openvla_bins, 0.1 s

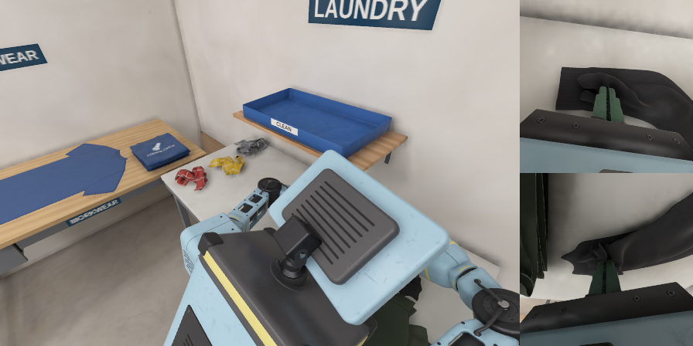R 514 357 878, 35 80 49, 26 -59 76, 3. L 458 226 1062, 65 34 67, 49 49 -72, 3. Base. Camera 860, -6 -80 -59

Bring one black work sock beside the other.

128 129 128 128 128 128 30 128 129 129 128 128 128 41 128 128 128
